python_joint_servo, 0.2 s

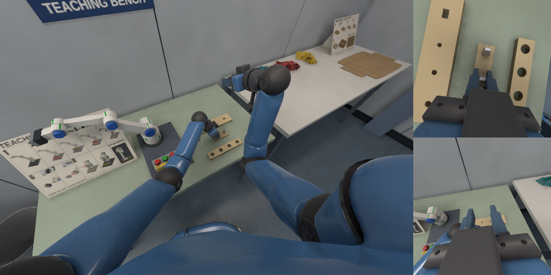R joints 7 37 134 21 -110 -8, 603 -202 1188, 85 24 -47, 30 -95 6, 36. L joints -29 41 56 20 -75 -42, 627 -177 813, 17 -47 -87, -94 -34 0, 17. Torso joints 589. Base. Camera 103 -14 1507, 59 -11 -80, -19 -98 0
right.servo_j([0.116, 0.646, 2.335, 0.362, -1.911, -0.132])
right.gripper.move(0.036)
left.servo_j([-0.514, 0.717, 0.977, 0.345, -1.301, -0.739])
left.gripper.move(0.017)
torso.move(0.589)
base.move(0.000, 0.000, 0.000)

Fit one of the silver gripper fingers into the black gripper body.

right.servo_j([0.116, 0.646, 2.336, 0.362, -1.912, -0.132])
left.servo_j([-0.515, 0.719, 1.027, 0.340, -1.349, -0.721])
left.gripper.move(0.000)
base.move(0.000, 0.000, 0.001)
